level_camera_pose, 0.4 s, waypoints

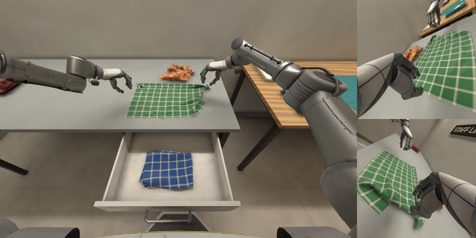R 173 455 687, -20 98 9, -92 -22 34, 30, tips 15 28 134, 25 74 135, 6 74 135, -11 74 131. L -297 454 621, 15 98 16, -71 22 -67, 31, tips 15 -27 134, 25 -75 136, 7 -75 135, -11 -75 131. Base. Head 0 49. Camera 1364, 0 75 66, 100 0 0
R543614422480598509408478534030t500500500i500500500m500500500r500500500 L426613405515598516429522433031t500500500i500500500m500500500r500500500 B500500500 E500500

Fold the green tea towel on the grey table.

R539619411489599501401489489030t500501500i500499500 L430619390509599507415511448032t499500500
